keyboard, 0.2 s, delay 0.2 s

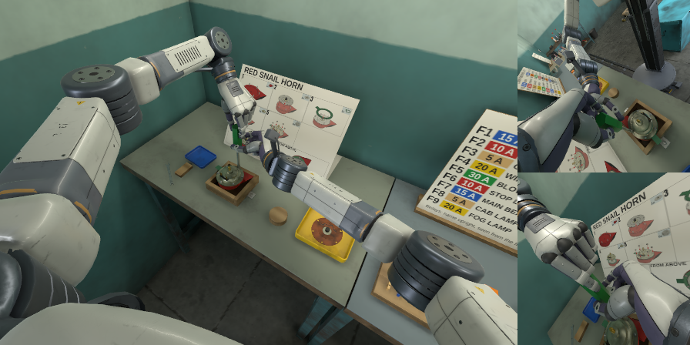R -62 483 557, -88 31 36, 38 0 93, 15, tips 15 26 124, 16 69 125, 6 44 74, -10 40 66, -21 39 59. L -63 440 558, 0 100 0, -60 0 80, 14, tips 15 -27 124, 15 -68 125, 7 -45 63, -11 -43 56, -22 -42 51. Base. Head 24 48. Camera 647, 0 74 67, 100 0 0

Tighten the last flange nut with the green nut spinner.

R> x6 thumb 0 -1 0 index 0 -1 0 L> z10 middle 0 1 3 ring 0 0 4 little 1 0 1
